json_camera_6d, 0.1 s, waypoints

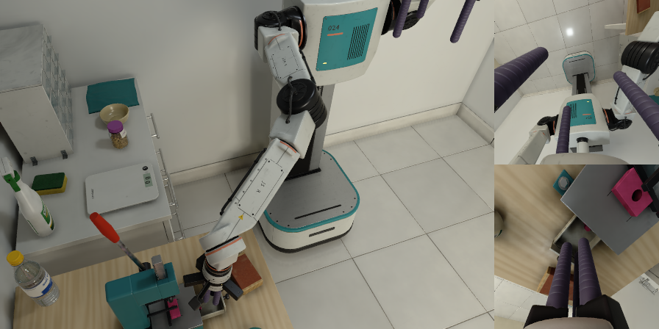R -93 347 1000, -16 72 68, -93 11 -34, 14. L 378 -294 820, 1 68 73, -95 24 -22, 116. Camera 1011, 0 -69 -73
{"right": {"position": [-0.093, 0.347, 1.000], "rotation": [0.321, 0.685, -0.655, -0.934, 0.112, -0.340], "gripper": 0.014}, "left": {"position": [0.378, -0.294, 0.820], "rotation": [0.325, 0.688, -0.649, -0.946, 0.240, -0.218], "gripper": 0.116}}

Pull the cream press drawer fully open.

{"right": {"position": [-0.063, 0.343, 1.010], "rotation": [0.322, 0.683, -0.656, -0.933, 0.111, -0.342], "gripper": 0.014}, "left": {"position": [0.378, -0.294, 0.820], "rotation": [0.325, 0.688, -0.649, -0.946, 0.240, -0.219], "gripper": 0.116}}
